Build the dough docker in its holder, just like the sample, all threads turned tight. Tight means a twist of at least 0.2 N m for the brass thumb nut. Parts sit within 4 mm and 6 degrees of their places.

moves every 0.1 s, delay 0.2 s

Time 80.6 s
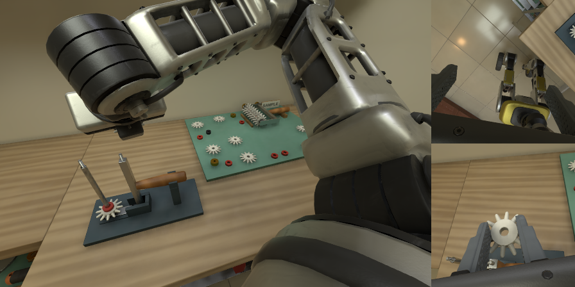C536 R457542319459561568586500551032e530497331 L405494239500600500569500572110e419473176 E454537

R482511469e465498483
R490509481500499500500
R495504491
hold
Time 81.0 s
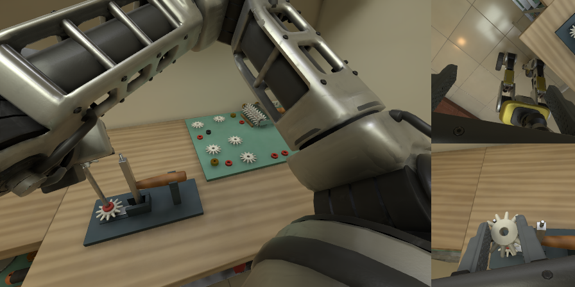C536 R445547301459561568585500552032e508495321 L405494239500600500569500572110e419473176 E454537

R500500500
hold
hold
hold
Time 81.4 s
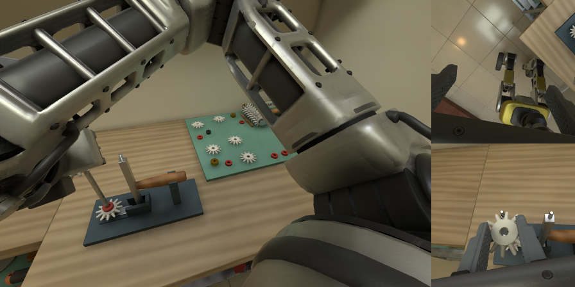C536 R444548298459561567585500553032e505495319 L405494239500600500569500572110e419473176 E454537

R496500506
R492500513
R489501517
R489502516
